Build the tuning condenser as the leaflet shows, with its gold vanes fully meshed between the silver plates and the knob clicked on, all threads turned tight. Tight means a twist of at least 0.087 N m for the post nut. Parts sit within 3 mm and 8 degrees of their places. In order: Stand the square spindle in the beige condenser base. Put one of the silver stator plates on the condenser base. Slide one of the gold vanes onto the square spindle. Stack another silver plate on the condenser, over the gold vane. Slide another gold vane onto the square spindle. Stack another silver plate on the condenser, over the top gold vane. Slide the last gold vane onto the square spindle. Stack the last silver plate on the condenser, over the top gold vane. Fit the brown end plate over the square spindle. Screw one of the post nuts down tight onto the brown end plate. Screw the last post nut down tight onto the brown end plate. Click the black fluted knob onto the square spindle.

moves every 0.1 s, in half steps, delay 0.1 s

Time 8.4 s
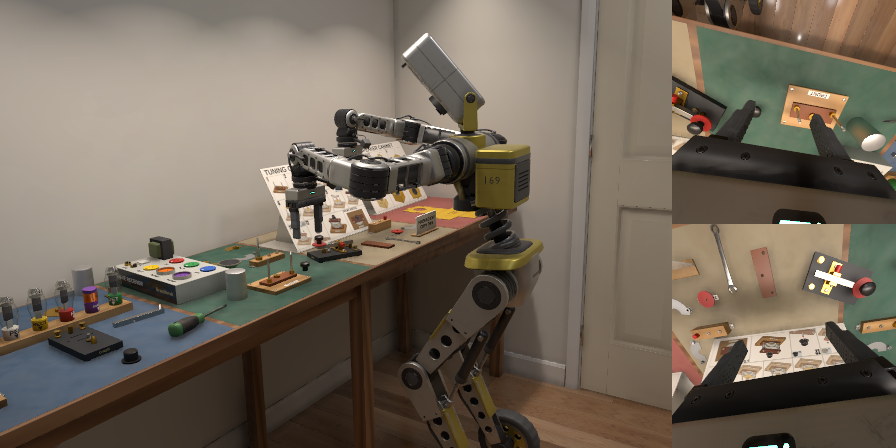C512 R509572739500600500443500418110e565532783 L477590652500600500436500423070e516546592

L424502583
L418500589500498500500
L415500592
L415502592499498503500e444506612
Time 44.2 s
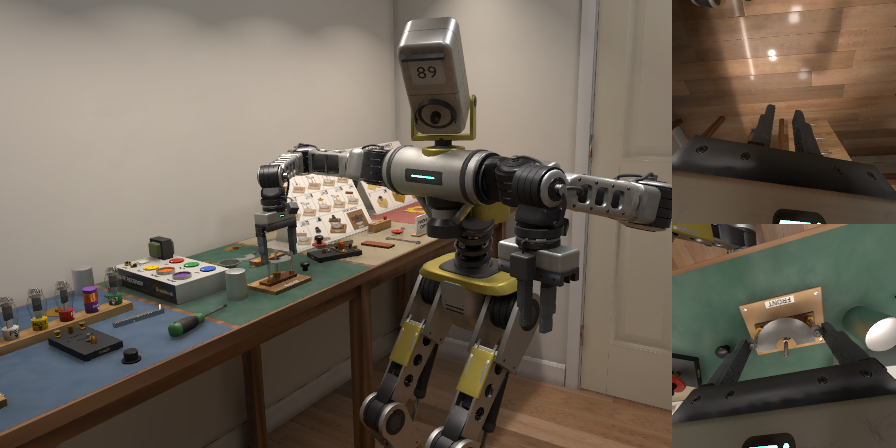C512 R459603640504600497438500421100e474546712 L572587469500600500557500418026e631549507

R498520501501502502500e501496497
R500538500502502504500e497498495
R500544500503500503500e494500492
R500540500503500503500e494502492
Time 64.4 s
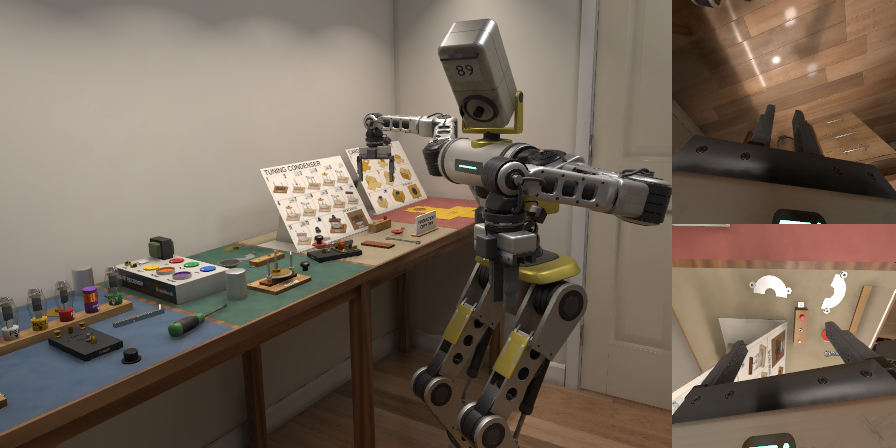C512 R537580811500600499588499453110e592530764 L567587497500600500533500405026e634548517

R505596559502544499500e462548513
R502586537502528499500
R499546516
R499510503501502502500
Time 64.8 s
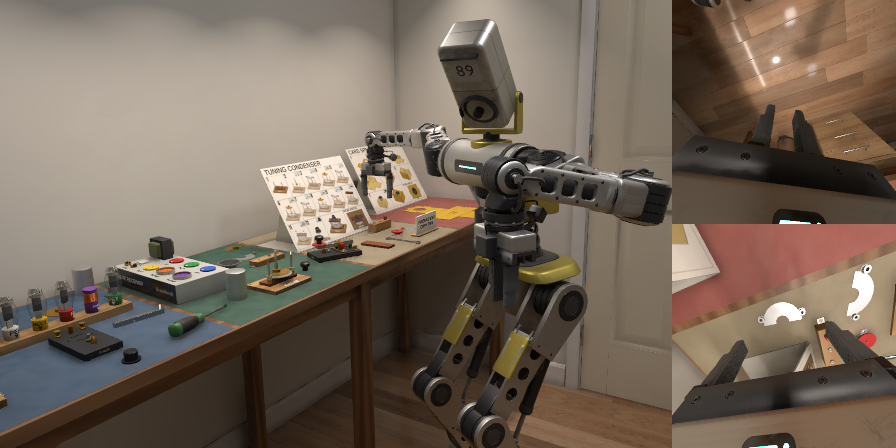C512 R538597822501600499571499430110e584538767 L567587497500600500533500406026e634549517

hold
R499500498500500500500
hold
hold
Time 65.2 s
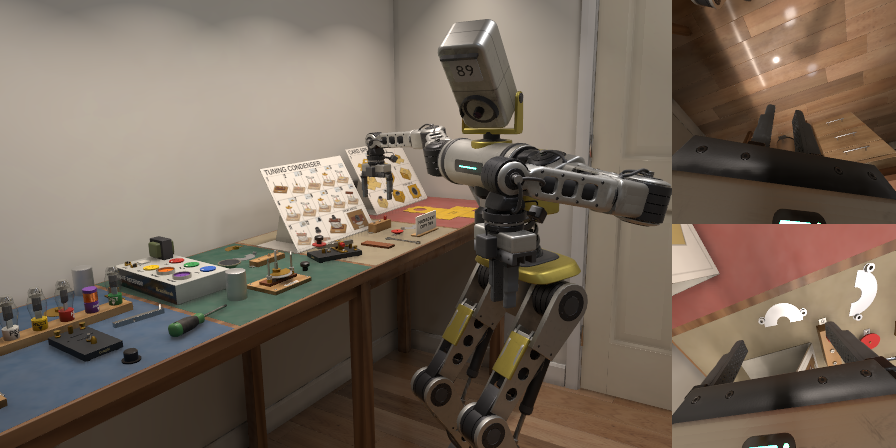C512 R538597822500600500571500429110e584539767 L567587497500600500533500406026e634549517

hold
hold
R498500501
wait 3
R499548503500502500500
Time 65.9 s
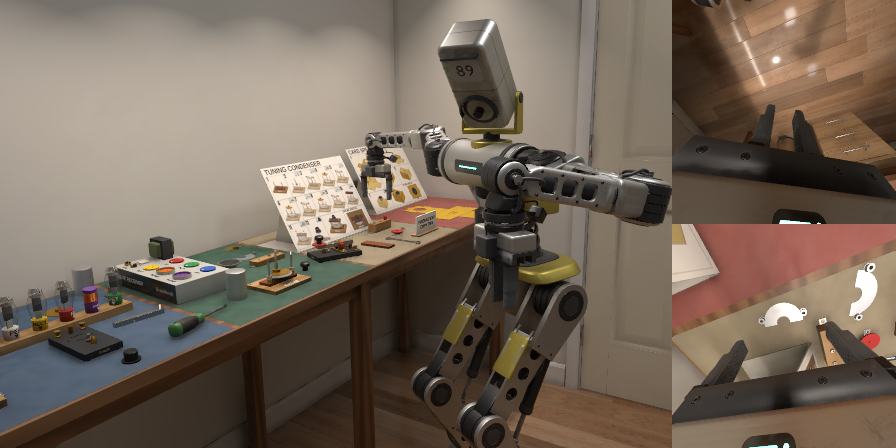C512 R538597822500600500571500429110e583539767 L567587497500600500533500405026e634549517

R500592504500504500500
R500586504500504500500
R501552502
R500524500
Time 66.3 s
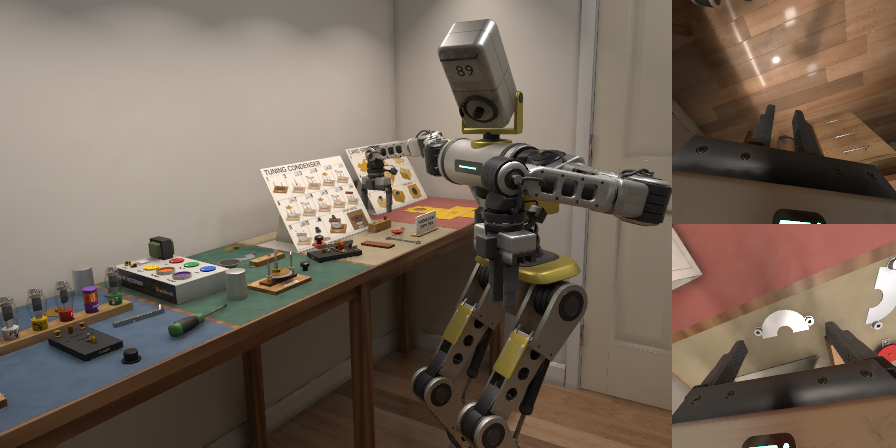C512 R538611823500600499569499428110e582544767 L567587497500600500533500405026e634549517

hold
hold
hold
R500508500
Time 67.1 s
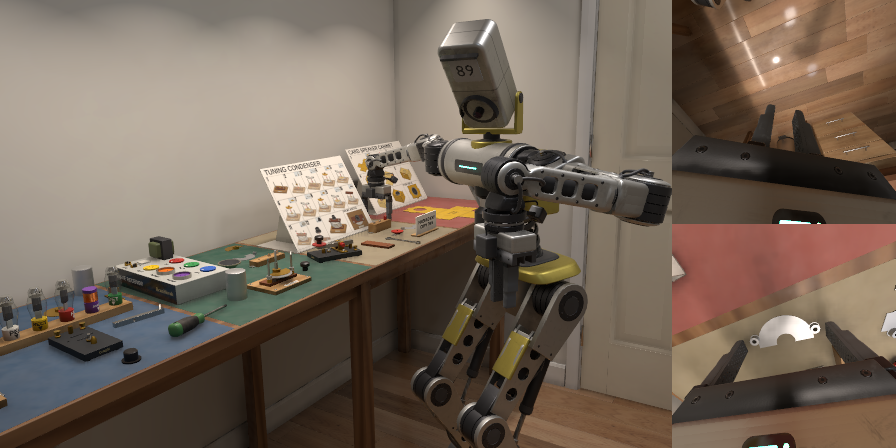C512 R537618823499600500569500428110e581546767 L567587497500600500533500405026e634549517

R500510500500500500482
hold
R500502500
hold
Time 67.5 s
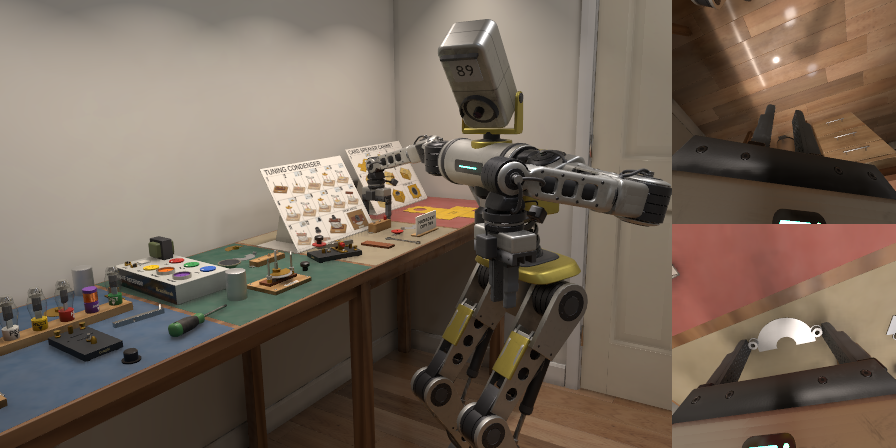C512 R537620823499600500569500428100e580547767 L567587497500600500533500406026e634549517

R500498500
R500484500e506498499
R500462500e510492502
R500428500
R502398499
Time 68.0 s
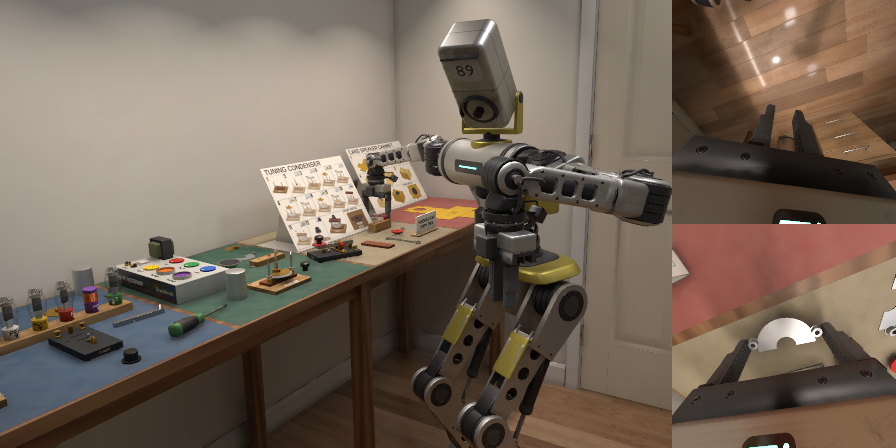C512 R537614823499600500569500428100e581547767 L567587497500600500533500406026e634549517

R502386499
R500388500
R500414500
R500446500
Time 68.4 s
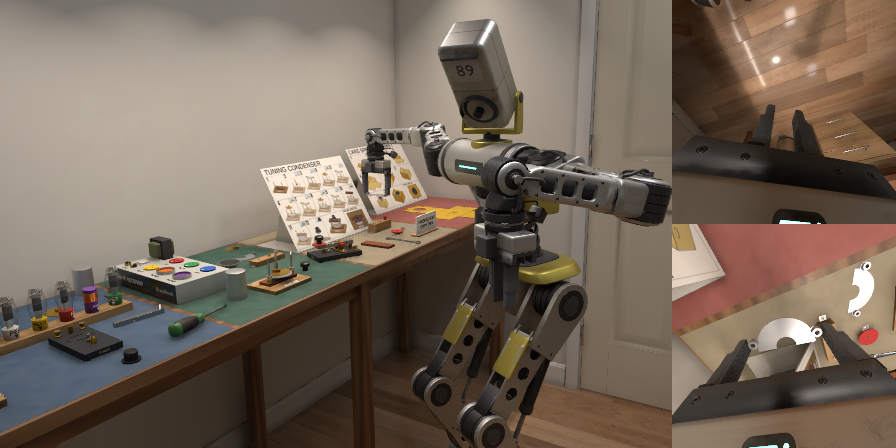C512 R537591823499600500569501428100e583537766 L567587497500600500533500406026e634549517

R500476500
hold
hold
R498500481499496498500e513506500 L520500510
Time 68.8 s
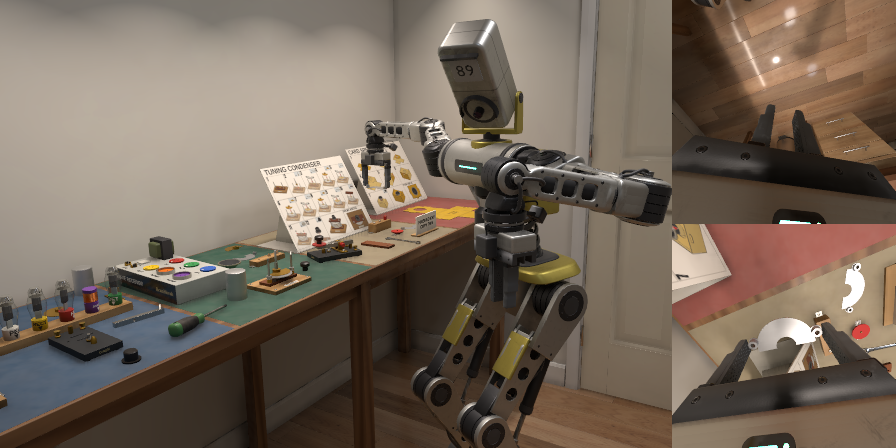C512 R537586823499600500569500428100e582534766 L567587497500600500533500406026e634549517

R495502460499492498500e533502496 L540500519
R491502427500484500500e555492490 L548500524
R488502398500478500500e566488485 L543500522
R483502378500474500500e562490482 L526500514
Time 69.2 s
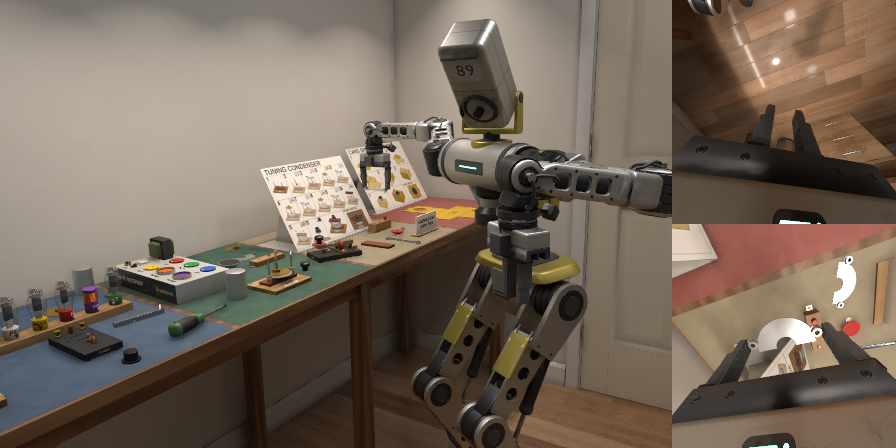C512 R536586811500600501575500434100e589533765 L575587501500600500533500406026e642546519

R482502370498472501500e548492485
R478502367497472499500e534498489 L500500500
R476502366497472499500
R474502367497472499500
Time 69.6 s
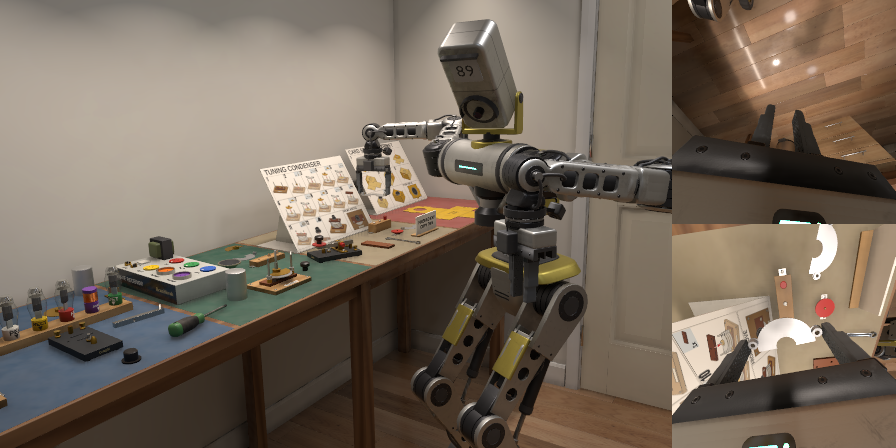C512 R532587784500600501587500451100e600532762 L577587502500600500533500405026e646544521

R475502369498472501500
R470500368498472501500e477502508
R468500369497472499500e458508515
R464500369497472499500e440506519
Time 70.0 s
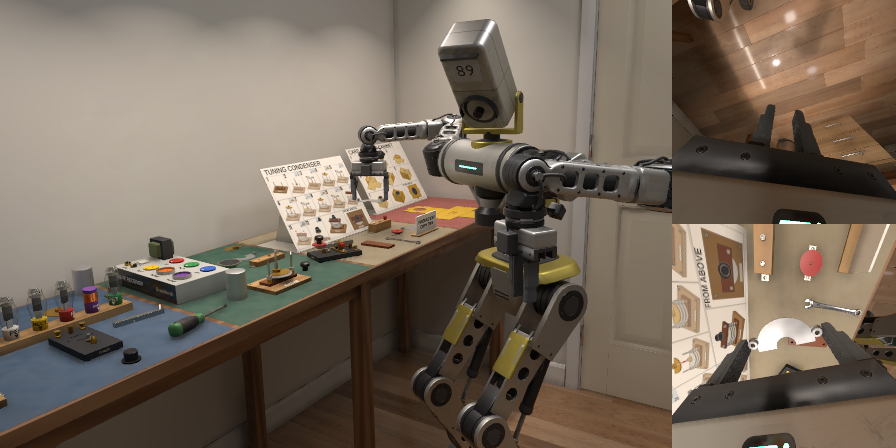C512 R526587755500600501595500470100e599530762 L577587502500600500533500406026e646544521

R462500370498472501500e421508519
R460500371498472501500e403512518
R458500372498472501500e380520511
R457500372500472500500e360534503
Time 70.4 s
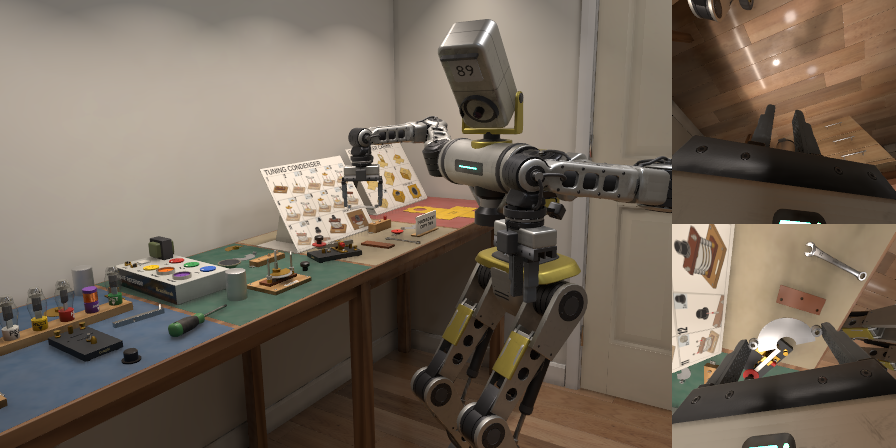C512 R519587728500600500599500490100e583532766 L577587502500600500533500405026e646544521

R458500374500472500500
R457498379497472499500
R460498389497476499500
R469500418498482501500
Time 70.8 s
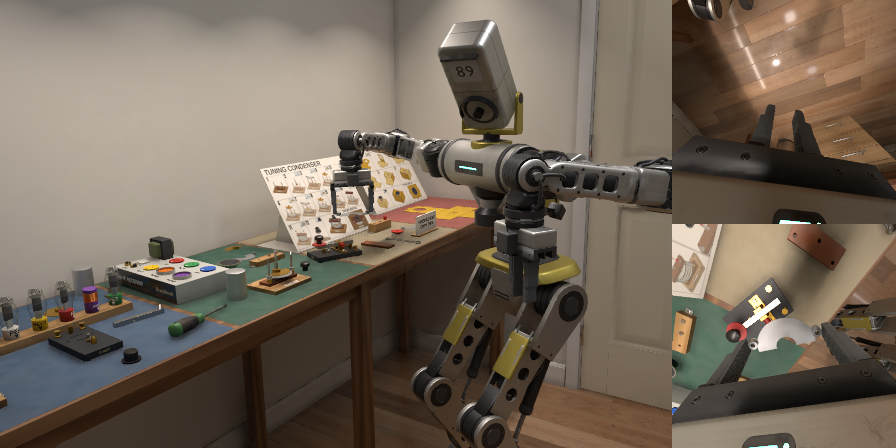C512 R510586701501600500599499511100e551542763 L577587502500600500533500406026e646545521

R480500447499488503500
R491498476500494500500
R498500492500498500500
hold
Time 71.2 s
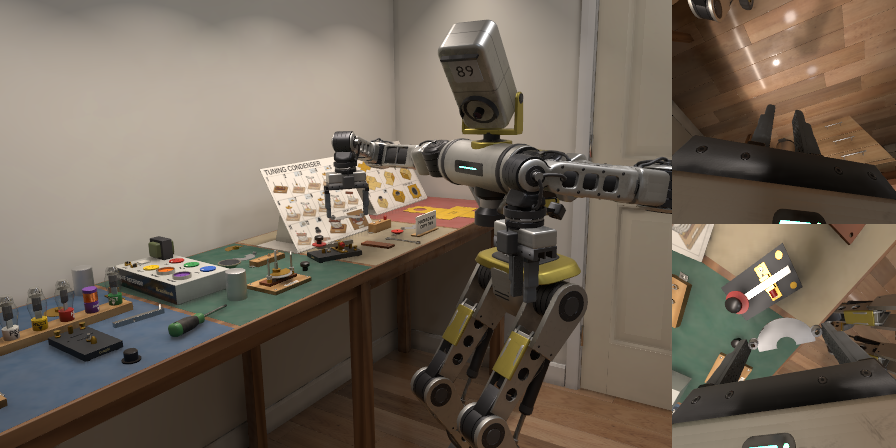C512 R506586692501600500598499518100e535549755 L577587502500600500533500405026e646545521

hold
R500500500
hold
B503500502
B509500507
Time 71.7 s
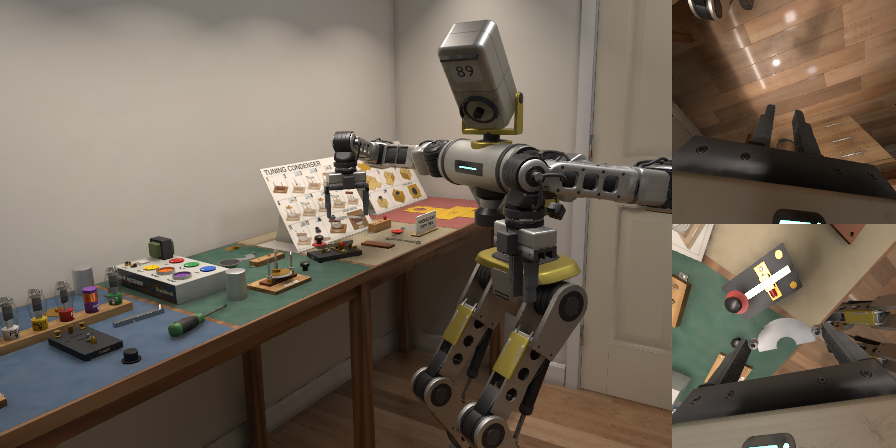C512 R506586692500600500598500518100e535549755 L577587502500600500533500406026e646545521

B519500515
B529501524
B539501532
R498500496 B547502538
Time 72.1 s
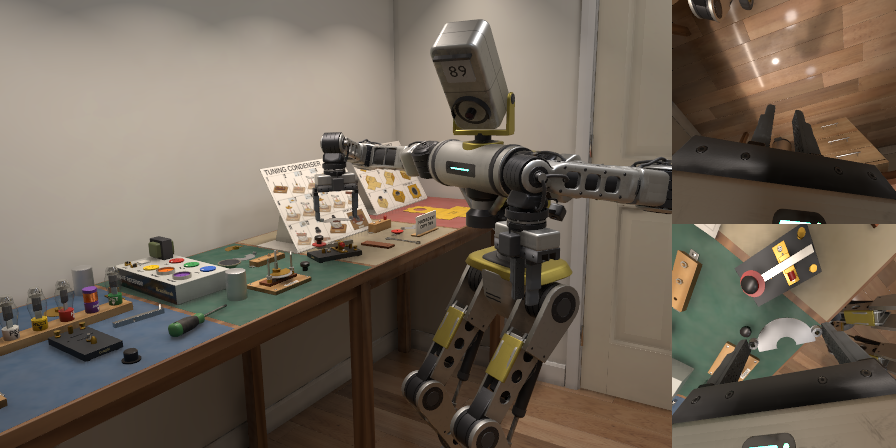C512 R496586682500600500597500523100e524549749 L577587497500600500538500407026e644545519

L500500500 B554502543
L502502499 B559502548
B564503553
B567504555
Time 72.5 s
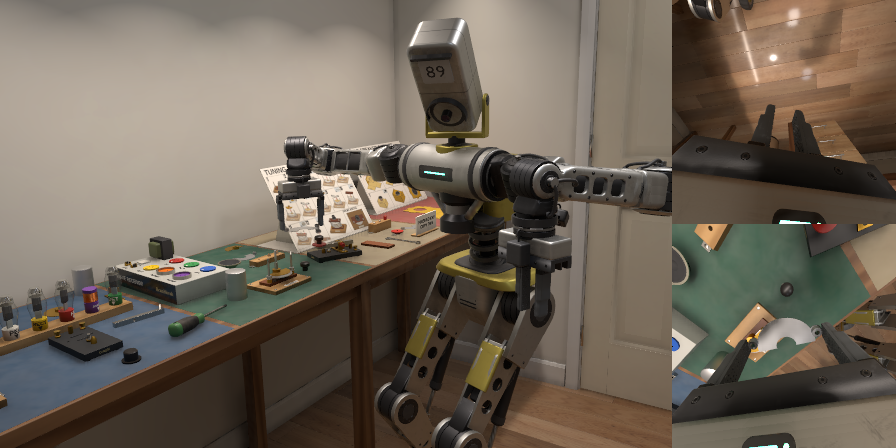C512 R470586656500600500593500536100e491549728 L576587484500600500550500413026e640544515

R499500498 B569504556
B569504556
B567503556
B564503554
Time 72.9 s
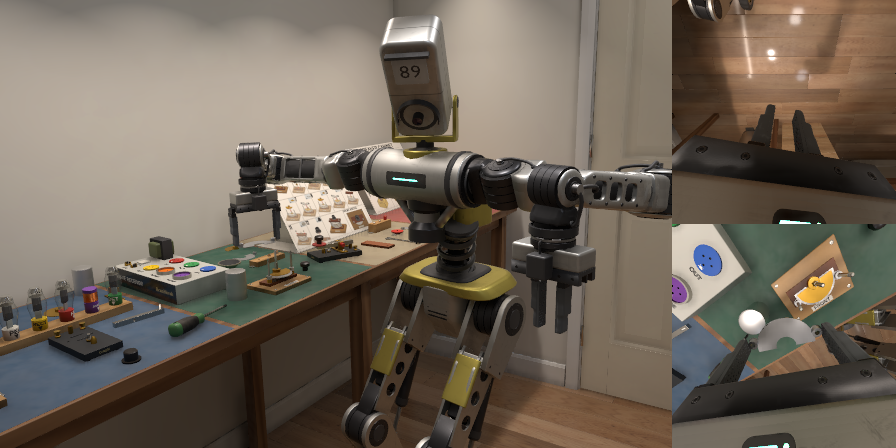C512 R444587618500600500586500551100e453549693 L577587466500600500564500423026e636544509

B561503550
B555503545
B548502539
B540501533
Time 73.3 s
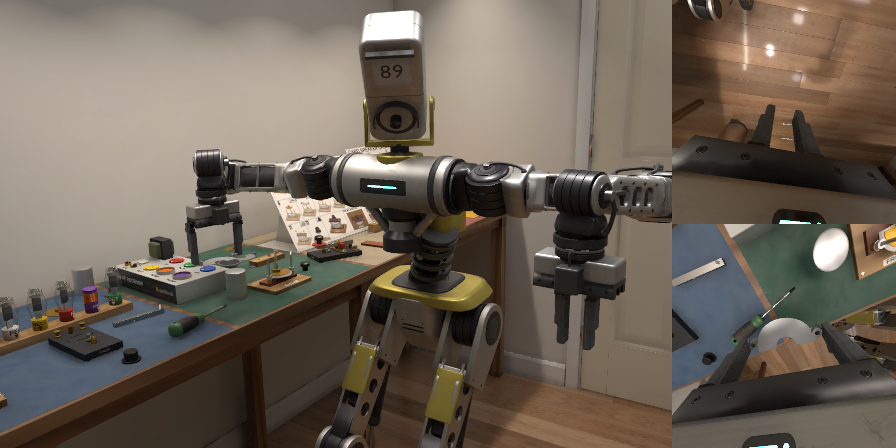C512 R427587583500600500577499563100e425549657 L581587452500600500574500433026e633544502

B532500526
L500498500 B522500519
B512500510
R500500504 L498498501 B504500502
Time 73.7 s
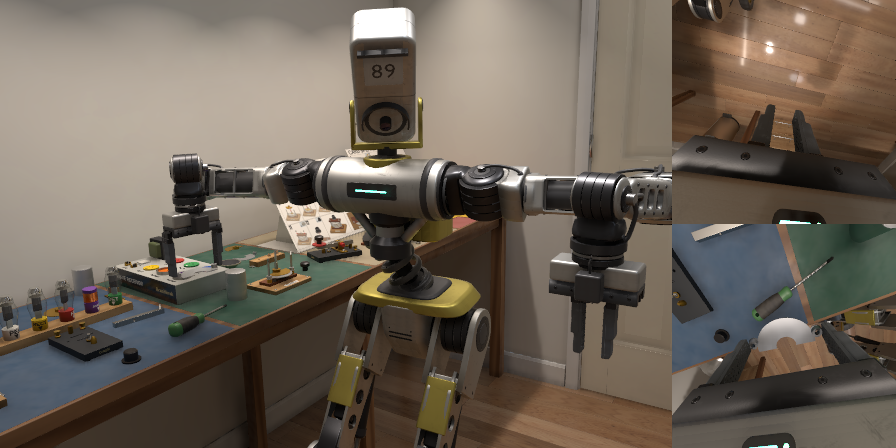C512 R421587565500600500573499569100e411549635 L584587445500600500579500439026e631544499

R500500504 B501500495
B501500489
B502500482
B504500476
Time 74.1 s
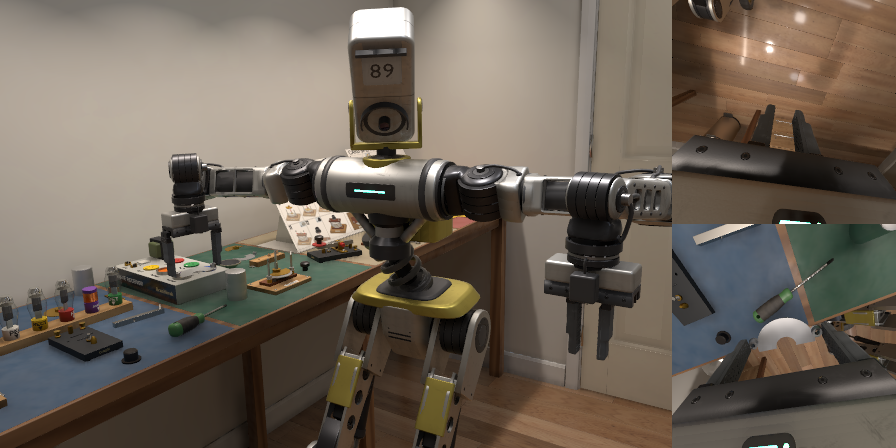C512 R420587567500600500574500567100e411549636 L581587444500600500578500437026e630545496

B505500470
R500500500 B506500465
B506500459
L498500501 B507500454
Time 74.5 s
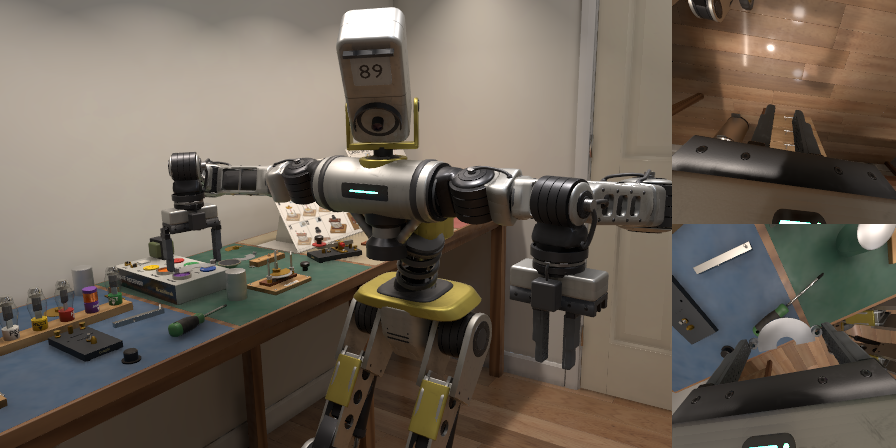C512 R418587576500600500580500560100e415549645 L566587438500600500571500430026e621545487

L497500499 B508500448
R498500501 B508499443
B509499439
R501500502 B510499435
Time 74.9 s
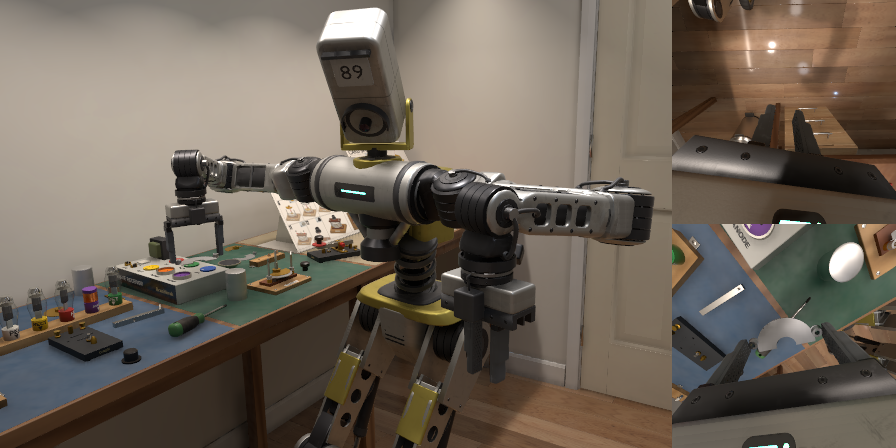C512 R416586592500600500589500546100e424549659 L540587432500600500559500419026e603545471

B510500431
R500500500 B510500427
B511499424
L498500501 B512499421
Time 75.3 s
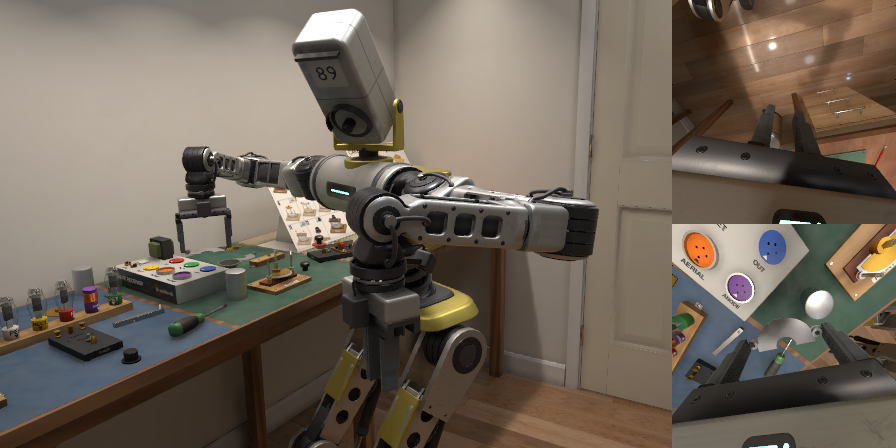C512 R418586613500600500596500527100e439549677 L505587430500600500541500409026e575545456

B512499419
B512499417
B512499415
R501500502 B513499414
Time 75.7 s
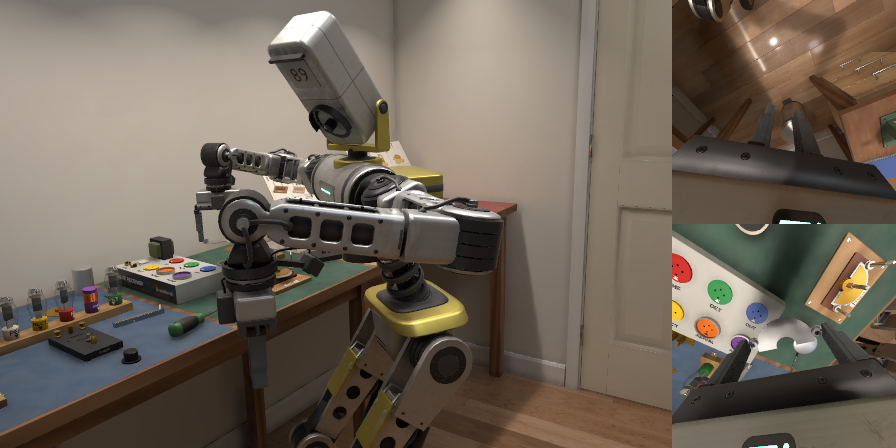C512 R425586636500600500600500502100e461549692 L465587438500600500517500402026e540545445

B513499414
B513499414
B512499414
B512499415
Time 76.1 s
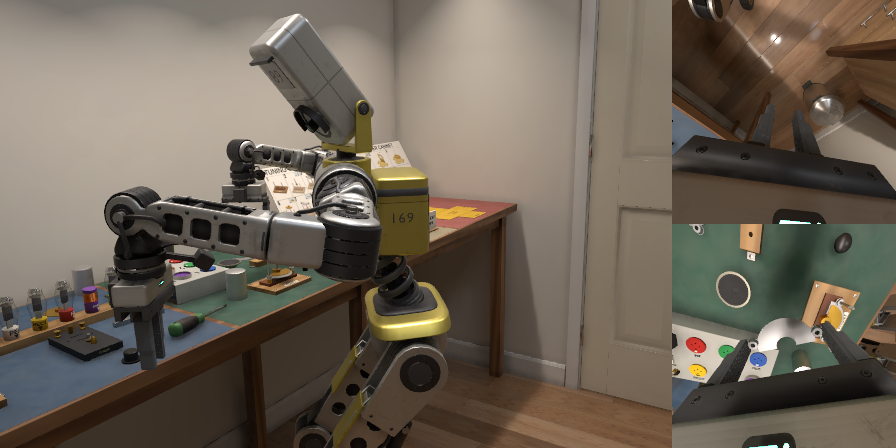C512 R439586657500600500597500476100e488549703 L426587456500600500491500400026e500545444

B512499417
B512499419
B512499420
R500500500 B511499423
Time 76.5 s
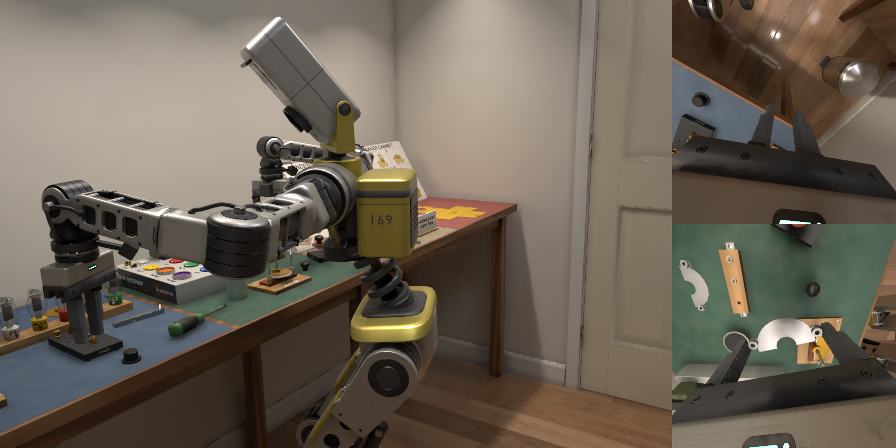C512 R457586674500600500588500453100e516549706 L394587482500600500467500406026e463545452

B511499426
B510499430
B510500433
B509500437
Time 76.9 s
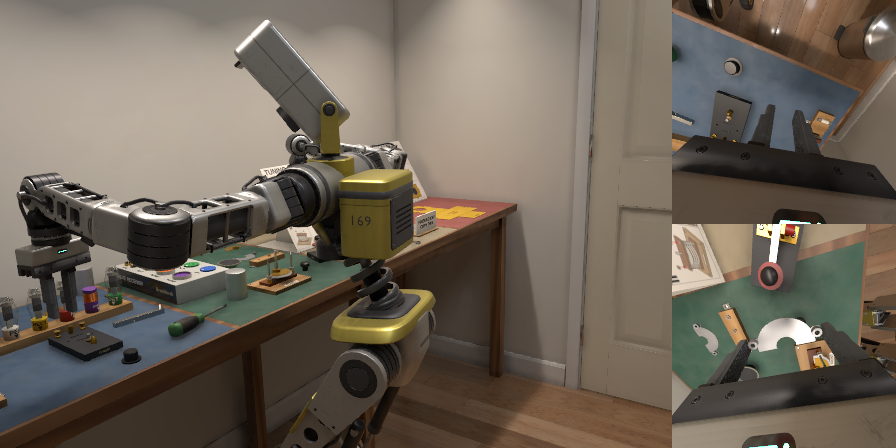C512 R475586685500600500576500435100e541549703 L372587511500600500447500415026e433545467

B508500442
B508499447
R500500500 L501500497 B507499452
R498500501 B506500457
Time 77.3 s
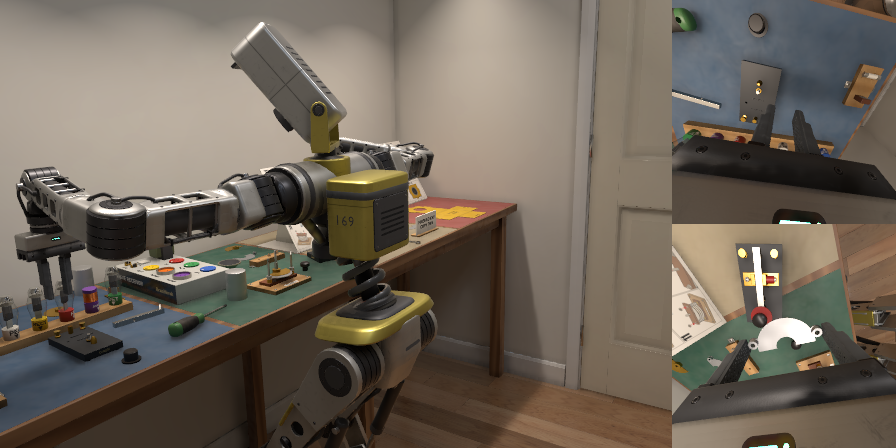C512 R491586690500600500564500423100e559549697 L360587536500600500434500425026e411545484

B505500463
B505500468
B504500474
B503500481
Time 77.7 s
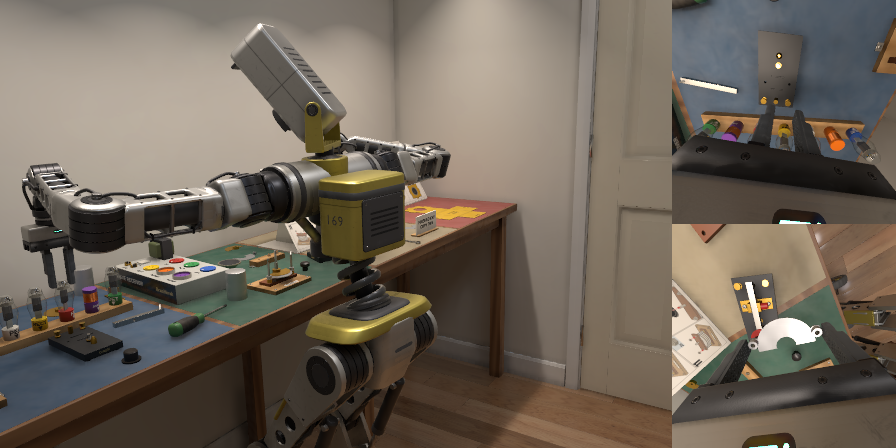C512 R501586692500600500555500417100e570549691 L355587553500600500426500433026e399545496

R499500498 L501500497 B502500487
R497500499 B501500493
hold
hold
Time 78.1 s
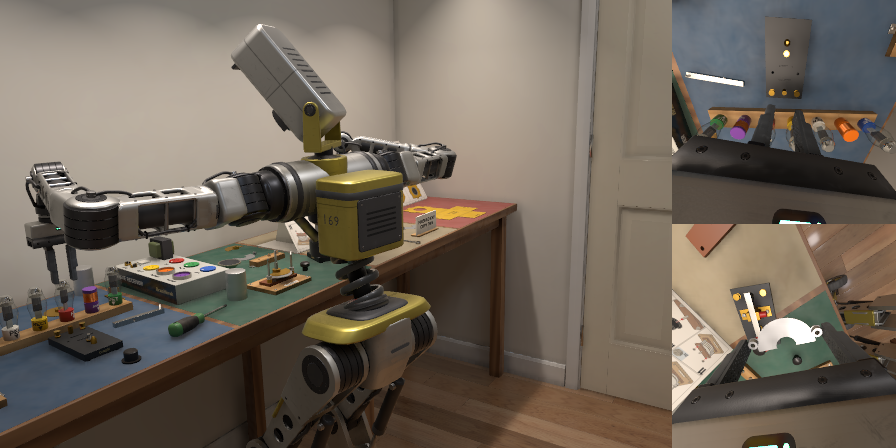C512 R504587693500600500552500415100e574549688 L353587558500600500424500435026e395545501

R496500495500488500500 L495494509500508500516
R488500492500470500500 L488486521500516500500
R477502484500444500500 L478488539500528500500
R469502477500422500500 L470492549500538500500
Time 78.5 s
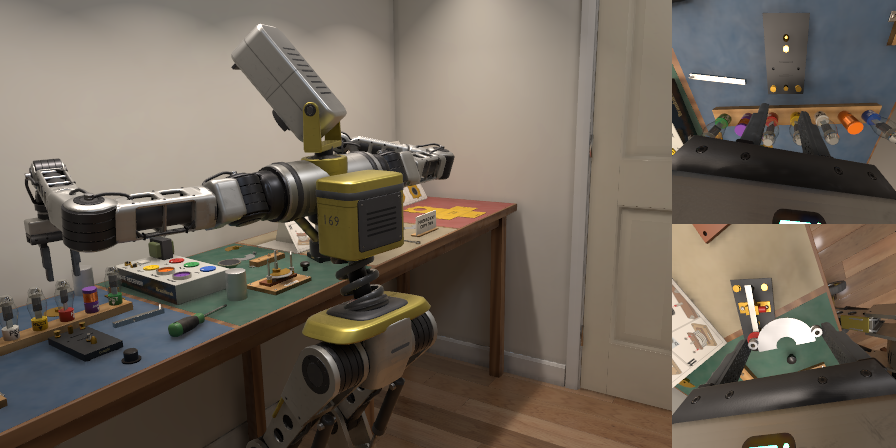C512 R502587691500600500565500424100e573549689 L352585561500600500419500442042e393546503

R463502473500408500500 L467496557502544499500
R461500472500402500500 L466498560502546499500
R461500472500398500500 L459500569500554500500
R461502472500398500500e450508521 L453500579501562502500
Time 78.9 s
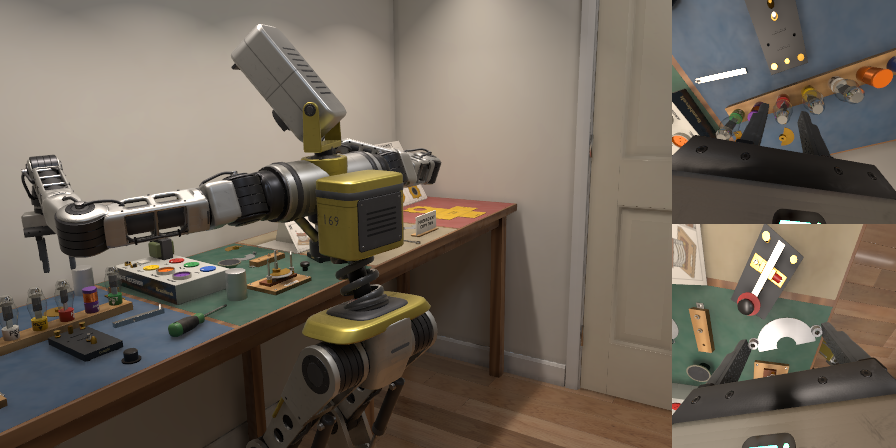C512 R495587685500600500598500483100e564553694 L344584573501600500404501472042e385551515

R461502472501398502500e453496517 L452502586501568502500
R460502470501398502500e457490517 L449504585501568502500
R461502467501398502500e452492515 L449512585501566502500
R463502467501398502500e458484513 L450526583501564502500
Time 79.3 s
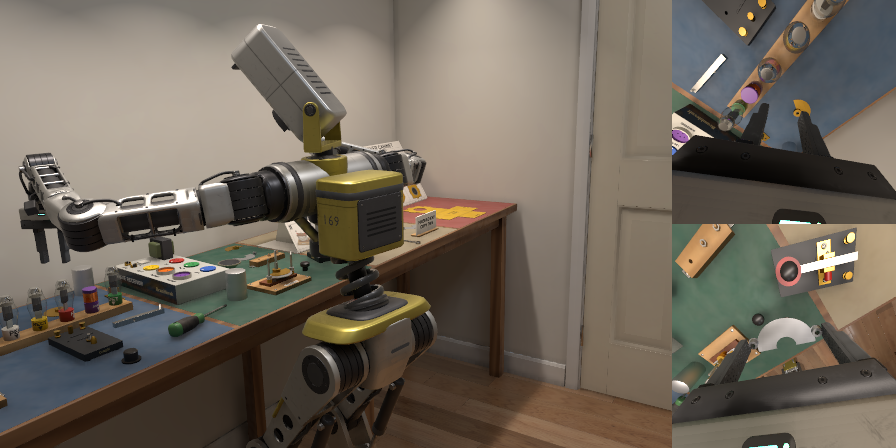C512 R486587679499600501583500555100e554554699 L334585591501600500402501521042e378553536

R464502466501398502500e457488511 L458556572501558502500
R465500468501398502500e451494509 L467584557501546502500
R466502465500398500500e456490509 L477604535501528502500
R468500464498398501500e454488506 L488606517501514502500
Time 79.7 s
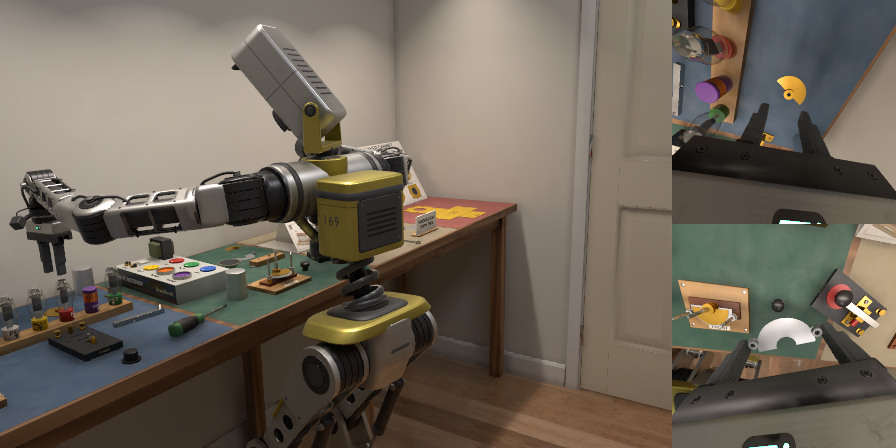C512 R478588672498600501522500598100e544552701 L326598606501600500417501556042e376554555

R469500461498398501500 L495582503
R469502461499398503500 L497554499
R471502461499398503500e455488503 L500524500
R474502459498398501500e454484501
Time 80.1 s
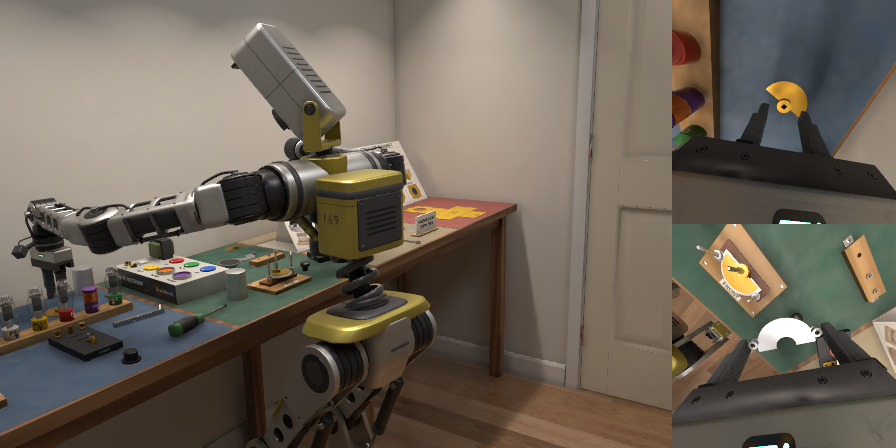C512 R472588663497600498448500586100e533551702 L325614607500600500419500559042e378560558

R474500457500398500500
R474500457498396501500
R476502458498396501500e446492492
R478502457498398501500e450478492
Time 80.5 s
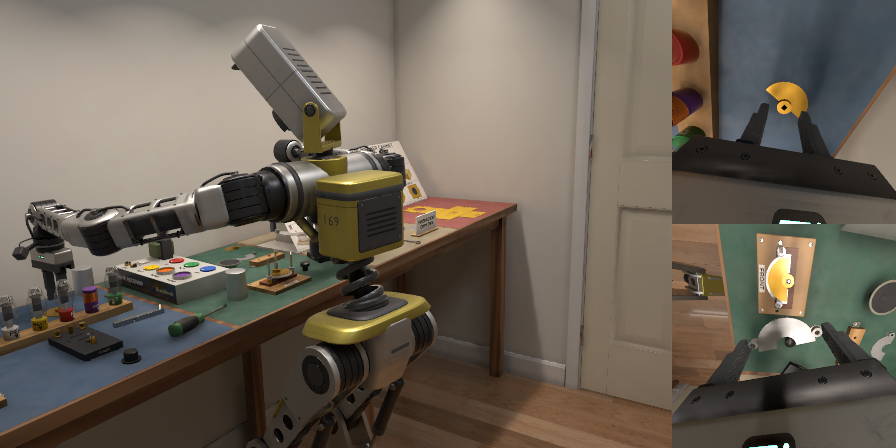C512 R466588654499600496403500526100e522550702 L325614607500600500419500559042e378561558

R477500455498398501500
R476502458498400501500
R478502462500406500500e444494484
R481504465500418500500e457482487
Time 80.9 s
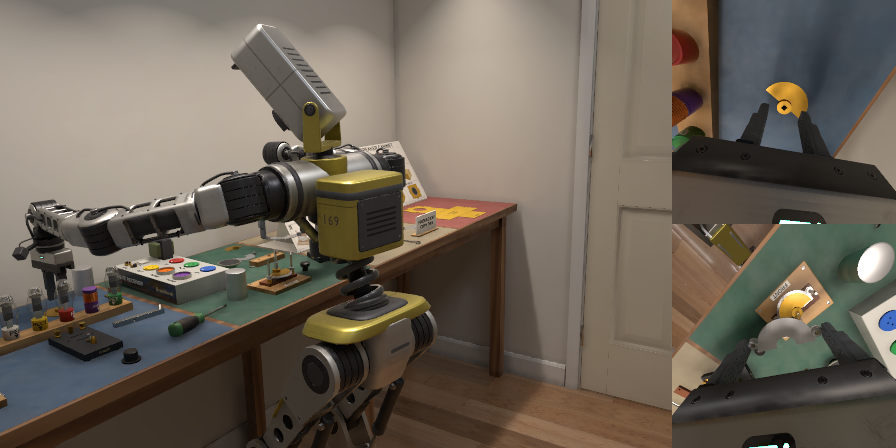C512 R461589645502600496412500453100e510548700 L325614607500600500419500559042e378561558

R486518474500438500500e466494489
R492536484500460500500e484514494
R497538493500480500500
R499528498
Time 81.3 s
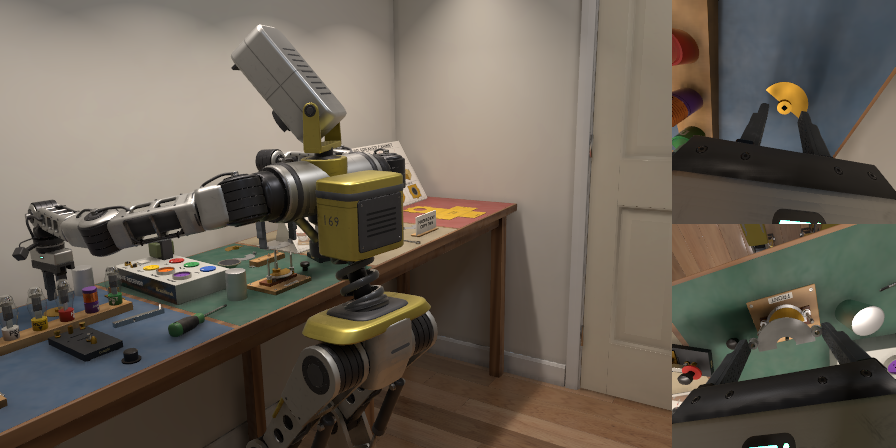C512 R459594640504600497437500422100e502547697 L325614607500600500419500559042e378561558

R500514500
hold
R500500500
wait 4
R502500499 L499500503
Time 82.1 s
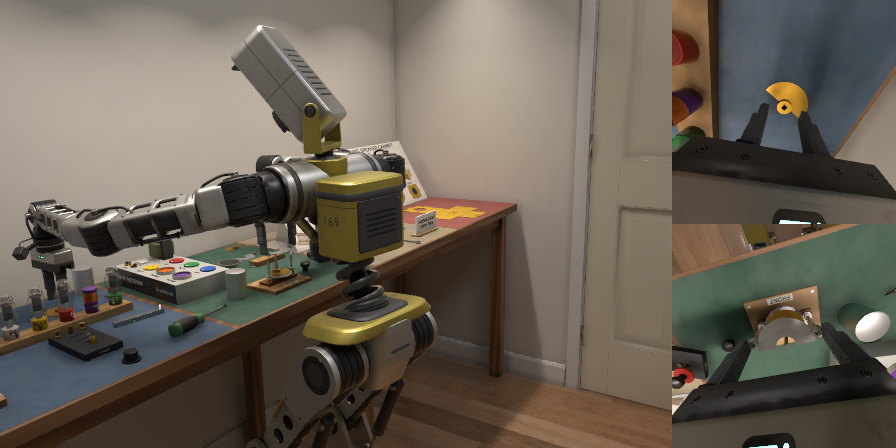C512 R459596640504600497438500422100e502549697 L325614607500600500419500559042e378561558

hold
hold
hold
R500506500
R500512500
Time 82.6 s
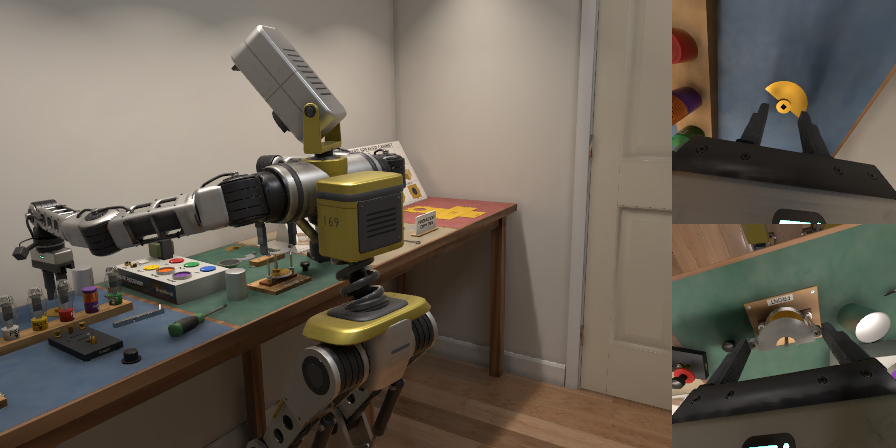C512 R459596640504600497438500422100e502549697 L325614607500600500419500559042e378561558

R500514500
R500512500
hold
R500502500
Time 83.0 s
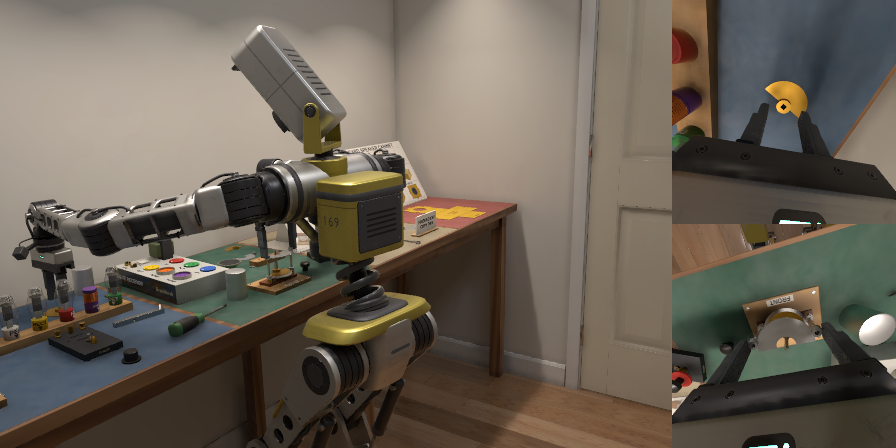C512 R459599640504600497438500422100e502551697 L324614607500600500419500559042e378561558

hold
hold
R498504501
R496510502
R496514502
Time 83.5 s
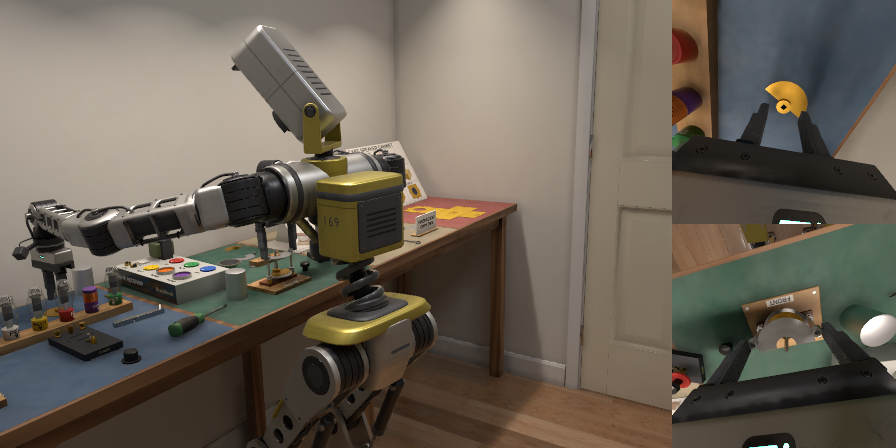C512 R459600640504600497438500421100e503551697 L325614607500600500419500559042e378561558

R496514502500500500500
R497510503
hold
hold
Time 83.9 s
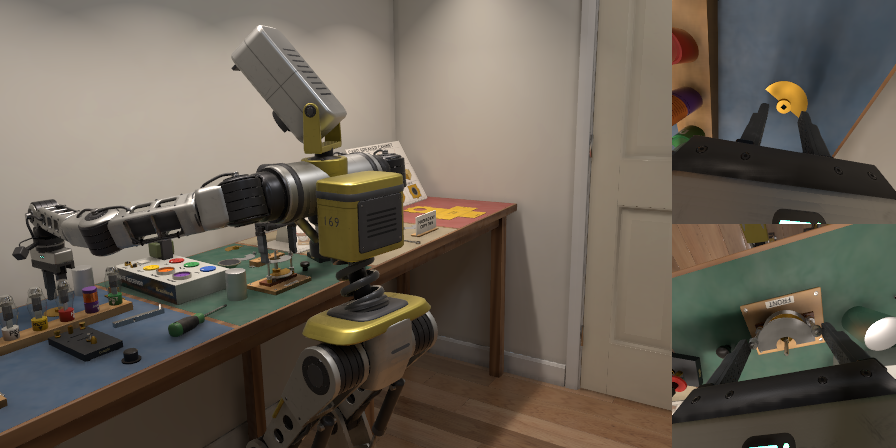C512 R459602640504600497438500421100e503553697 L325614607500600500419500559042e378561558

hold
R498516501502500504500
R498528501503500505500
R500534500504500505500
R500532500503500503500
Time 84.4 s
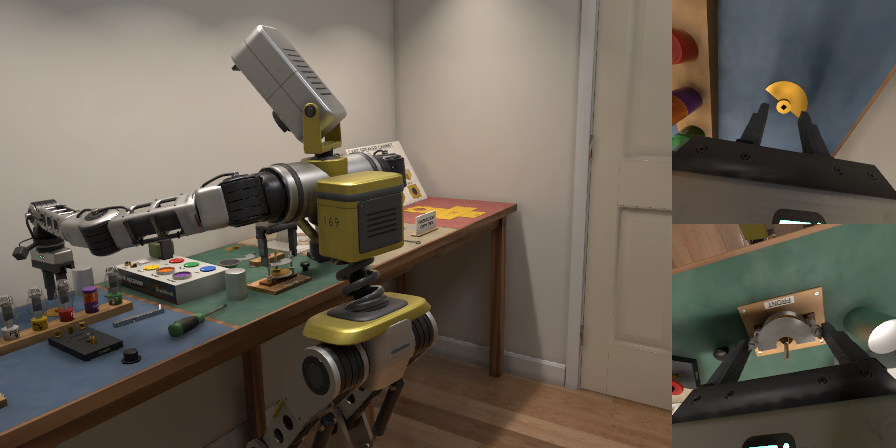C512 R459605640502600498438500421100e503554697 L325614607500600500419500559042e378561558

R500522500501500502500
R500512500501500502500
hold
R500502500501500502500
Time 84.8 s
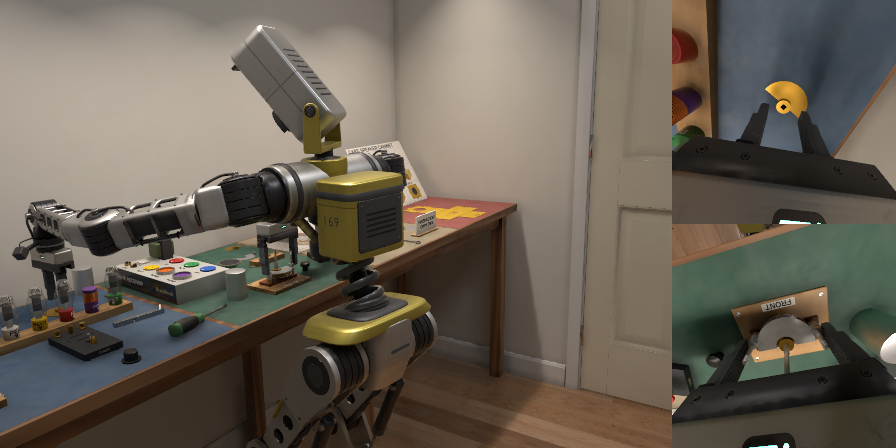C512 R459610640501600499438500421100e503557697 L325614607500600500419500559042e378561558

R500500500
hold
R500500500500500500510
hold
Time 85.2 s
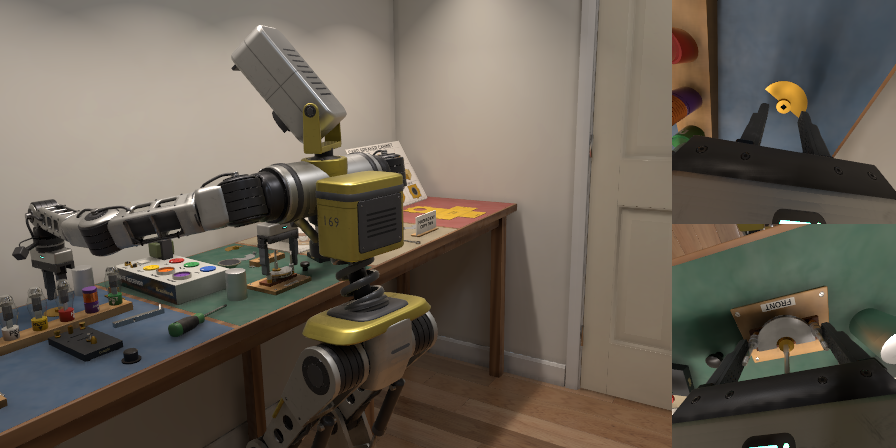C512 R459610640500600500438500421100e504557697 L324614607500600500419500559042e378561558

hold
hold
R500498500 L500502500
R500484500 L502512499
R500466500 L502522499498500501500
